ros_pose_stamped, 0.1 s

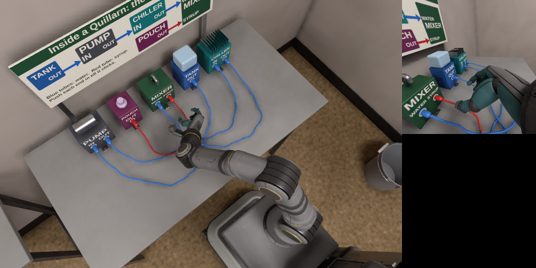R 570 35 150, 78 0 -63, 0 -100 0, 29, tips 13 11 104, 13 68 106, 5 37 63. Base. Camera 199 285 1139, 27 -23 -94, -62 -79 2
pose: {position: {x: 0.5704, y: 0.0346, z: 0.1500}, orientation: {x: 0.902, y: 0.000, z: 0.432, w: 0.002}}
gripper: {position: 0.0288}
thumb: {thumb_x: 0.0128, thumb_y: 0.0110, thumb_z: 0.1043}
index: {index_x: 0.0131, index_y: 0.0677, index_z: 0.1058}
middle: {middle_x: 0.0051, middle_y: 0.0371, middle_z: 0.0630}
base: {forward: 0.0000, left: 0.0000, turn_left: 0.000}

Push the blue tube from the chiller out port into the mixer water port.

pose: {position: {x: 0.5684, y: 0.0334, z: 0.1516}, orientation: {x: 0.905, y: 0.000, z: 0.426, w: 0.003}}
gripper: {position: 0.0285}
thumb: {thumb_x: 0.0128, thumb_y: 0.0111, thumb_z: 0.1043}
index: {index_x: 0.0131, index_y: 0.0676, index_z: 0.1053}
middle: {middle_x: 0.0044, middle_y: 0.0369, middle_z: 0.0635}
base: {forward: -0.0001, left: 0.0000, turn_left: 0.000}
